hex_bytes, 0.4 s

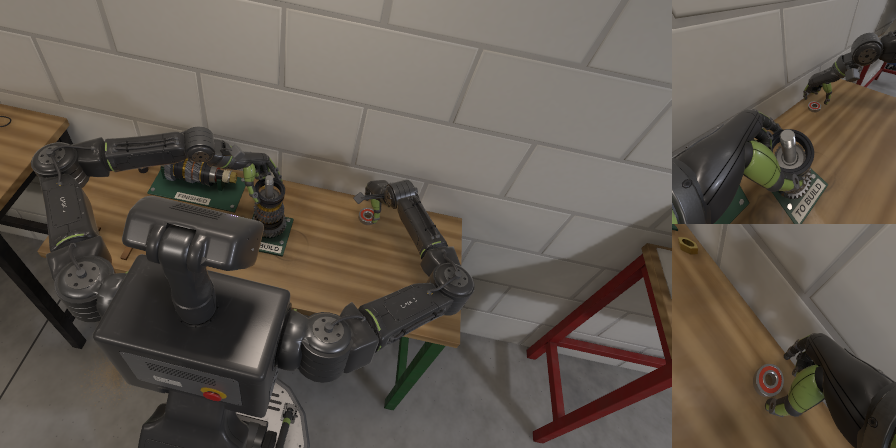R 232 1067 862, -1 100 2, -20 -2 98, 47, tips 15 5 125, 15 89 125, 7 43 74, -10 40 66, -21 39 59. L -70 928 788, 42 86 -30, -59 1 -81, 49, tips 15 -4 125, 14 -91 127, 6 -45 62, -10 -44 55, -22 -42 51. Base. Camera 1895, 9 80 59, 99 -12 0

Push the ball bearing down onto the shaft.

8128097FA80080080082D8008008008008008008008008008008008008008008008007FF7F3800800800A437ED805802800800800800800800800800800800800800800800800
